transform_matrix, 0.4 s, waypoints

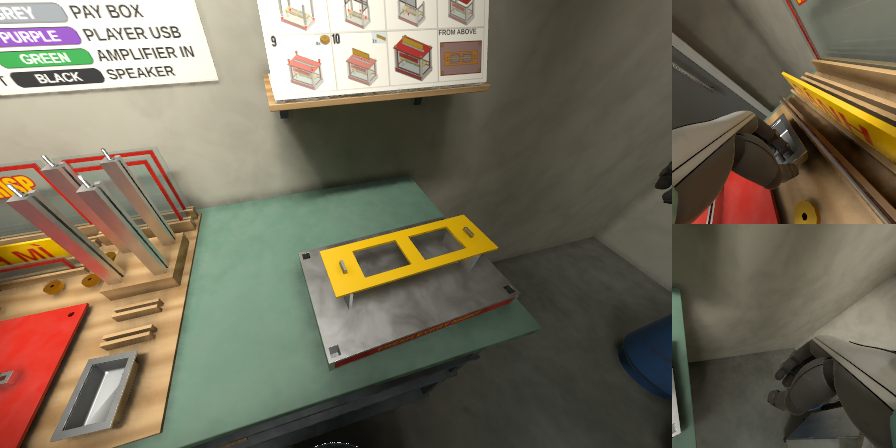R 440 -455 290, 0 0 -100, 76 -65 0, 18, tips 15 31 124, 21 64 126, 4 63 125. L 396 756 43, 0 0 -100, 24 -97 0, 3, tips 15 -35 124, 21 -53 124, 4 -53 124. Base. Head 0 45. Camera 175 0 482, 71 0 -70, 0 -100 0
right matrix: 0.645 0.764 -0.001 0.440 0.764 -0.645 0.000 -0.455 0.000 -0.001 -1.000 0.290; gripper: 0.018; thumb: 0.015 0.031 0.124; index: 0.021 0.064 0.126; middle: 0.004 0.063 0.125
left matrix: 0.972 0.237 0.002 0.396 0.237 -0.972 0.003 0.756 0.003 -0.002 -1.000 0.043; gripper: 0.003; thumb: 0.015 -0.035 0.124; index: 0.021 -0.053 0.124; middle: 0.004 -0.053 0.124
base: 0.000 0.000 0.000
head: 0.001 0.780

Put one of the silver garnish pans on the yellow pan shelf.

right index: 0.021 0.063 0.126; middle: 0.004 0.062 0.125
left matrix: 0.972 0.235 -0.023 0.396 0.236 -0.966 0.109 0.755 0.004 -0.112 -0.994 0.062; gripper: 0.000; thumb: 0.017 -0.053 0.117; index: 0.020 -0.042 0.120; middle: 0.004 -0.048 0.122
head: 0.003 0.779
